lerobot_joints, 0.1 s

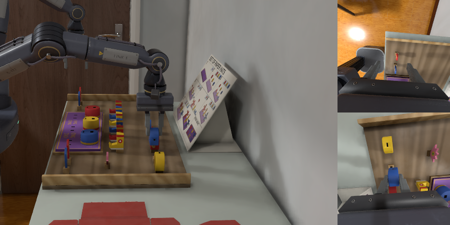R joints 8 58 18 46 -36 79 99, 652 -256 113, 1 0 -100, -100 0 -1, 27. L joints -27 10 -50 107 -13 60 74, 372 365 184, 0 0 -100, 100 0 0, 74. Torso joints 512. Base. Camera 515 -1694 631, 12 95 -30, 99 -11 4
{"right_j1.pos": 8.5, "right_j2.pos": 58.4, "right_j3.pos": 17.7, "right_j4.pos": 46.3, "right_j5.pos": -36.0, "right_j6.pos": 78.9, "right_j7.pos": 98.7, "right_grip.pos": 25, "left_j1.pos": -27.2, "left_j2.pos": 9.7, "left_j3.pos": -49.8, "left_j4.pos": 107.0, "left_j5.pos": -13.1, "left_j6.pos": 59.9, "left_j7.pos": 74.2, "left_grip.pos": 68, "t1.pos": 512.0, "forward.pos": 0.0, "left.pos": 0.0, "turn_left.pos": 0.0}

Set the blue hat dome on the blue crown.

{"right_j1.pos": 7.1, "right_j2.pos": 48.9, "right_j3.pos": 17.8, "right_j4.pos": 61.0, "right_j5.pos": -34.6, "right_j6.pos": 76.1, "right_j7.pos": 104.9, "right_grip.pos": 22, "left_j1.pos": -27.2, "left_j2.pos": 9.7, "left_j3.pos": -49.8, "left_j4.pos": 107.0, "left_j5.pos": -13.1, "left_j6.pos": 59.8, "left_j7.pos": 74.2, "left_grip.pos": 68, "t1.pos": 512.0, "forward.pos": 0.0, "left.pos": -0.2, "turn_left.pos": 0.0}
